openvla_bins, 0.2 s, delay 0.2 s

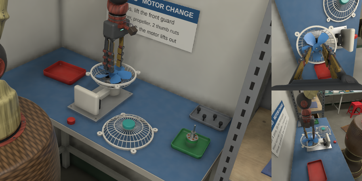R -84 -103 1296, -9 84 54, -64 36 -67, 44. Base. Camera 1565, 9 -84 -54

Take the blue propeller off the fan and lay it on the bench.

128 133 132 128 127 127 85 128 128 128
